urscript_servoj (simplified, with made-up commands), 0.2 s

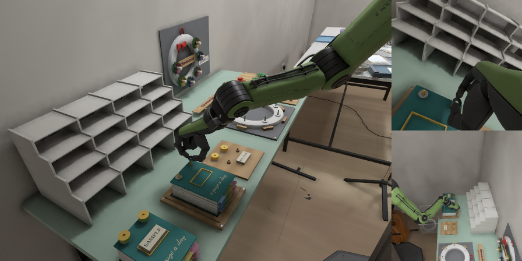R joints 6 30 84 -66 70, 499 -445 78, 14 7 -99, 45 -90 0, 5, tips 18 32 107, 19 60 108, 6 45 63, -10 43 55. Torso joints 846. Base. Camera 729 56 518, -38 -76 -53, -88 48 -5
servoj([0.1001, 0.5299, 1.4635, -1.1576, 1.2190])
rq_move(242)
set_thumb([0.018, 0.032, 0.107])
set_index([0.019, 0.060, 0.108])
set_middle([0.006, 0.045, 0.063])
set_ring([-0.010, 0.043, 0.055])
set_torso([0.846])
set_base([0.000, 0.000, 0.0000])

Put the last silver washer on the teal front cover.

servoj([0.1038, 0.5211, 1.4381, -1.1247, 1.1969])
rq_move(255)
set_thumb([0.018, 0.037, 0.104])
set_index([0.019, 0.056, 0.106])
set_middle([0.006, 0.044, 0.063])
set_ring([-0.010, 0.042, 0.056])
set_base([0.000, 0.000, 0.0002])
